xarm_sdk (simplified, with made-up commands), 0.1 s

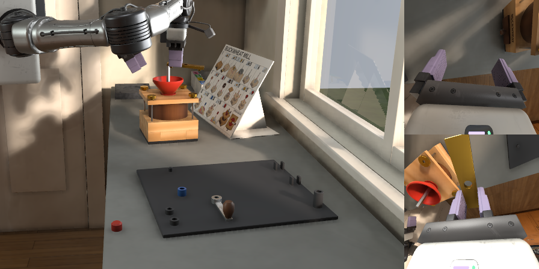R 473 -274 289, -3 2 -100, -37 -93 0, 26. L 466 166 200, 44 -22 -87, -44 -90 1, 94. Base. Camera -18 -1810 563, 34 89 -30, 94 -35 2
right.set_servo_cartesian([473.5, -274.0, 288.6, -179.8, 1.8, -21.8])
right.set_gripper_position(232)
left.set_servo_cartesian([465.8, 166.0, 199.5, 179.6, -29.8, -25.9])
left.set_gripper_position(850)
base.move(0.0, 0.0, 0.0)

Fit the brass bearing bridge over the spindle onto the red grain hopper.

right.set_servo_cartesian([474.0, -223.5, 306.2, -179.5, 1.1, -16.9])
right.set_gripper_position(4)
left.set_servo_cartesian([465.8, 166.2, 199.9, 179.5, -29.8, -25.9])
base.move(0.1, 0.0, 0.0)
